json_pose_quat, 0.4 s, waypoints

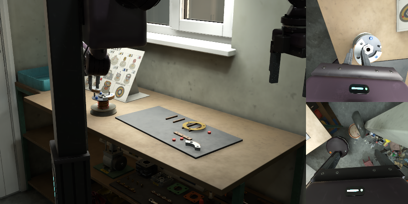R 343 -494 1227, 0 0 -100, 0 -100 0, 110. L 92 627 941, -3 17 -98, 99 14 0, 24. Base. Camera -236 -1201 1466, 31 90 -31, 94 -33 0
{"right": {"position": [0.343, -0.494, 1.227], "rotation": [0.000, -1.000, 0.000, 0.001], "gripper": 0.110}, "left": {"position": [0.092, 0.627, 0.941], "rotation": [0.067, -0.652, -0.753, -0.058], "gripper": 0.024}, "base": [0.000, 0.000, 0.000]}

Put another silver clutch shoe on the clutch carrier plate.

{"left": {"position": [0.092, 0.626, 0.932], "rotation": [0.066, -0.652, -0.753, -0.058], "gripper": 0.001}}
